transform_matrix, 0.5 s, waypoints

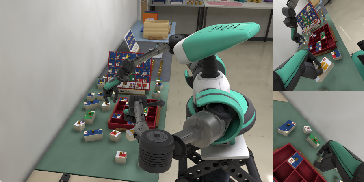R 543 -225 100, -2 0 -100, 97 23 -2, 10, tips 15 30 125, 15 65 125, 7 44 74, -10 40 66, -22 39 60. L 362 31 118, 1 1 -100, -31 95 1, 1, tips 15 -34 125, 16 -57 126, 6 -44 68, -10 -41 61, -22 -40 55. Base. Camera 214 1015 826, 13 -88 -46, -99 -15 0
right matrix: -0.226 0.974 -0.019 0.543 0.974 0.226 -0.001 -0.225 0.003 -0.019 -1.000 0.100; gripper: 0.010; thumb: 0.015 0.030 0.125; index: 0.015 0.065 0.125; middle: 0.007 0.044 0.074; ring: -0.010 0.040 0.066; little: -0.022 0.039 0.060
left matrix: -0.950 -0.313 0.006 0.362 -0.313 0.950 0.011 0.031 -0.009 0.008 -1.000 0.118; gripper: 0.001; thumb: 0.015 -0.034 0.125; index: 0.016 -0.057 0.126; middle: 0.006 -0.044 0.068; ring: -0.010 -0.041 0.061; little: -0.022 -0.040 0.055
base: 0.000 0.000 0.000

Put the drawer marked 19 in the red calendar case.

right matrix: -0.079 0.997 -0.003 0.594 0.997 0.079 0.008 -0.292 0.008 -0.002 -1.000 0.091; middle: 0.007 0.043 0.074; little: -0.021 0.039 0.060
left matrix: -0.941 0.339 0.025 0.348 0.339 0.940 0.041 -0.020 -0.010 0.047 -0.999 0.121; gripper: 0.000; thumb: 0.015 -0.041 0.123; index: 0.017 -0.050 0.124; ring: -0.010 -0.040 0.061; little: -0.021 -0.040 0.055
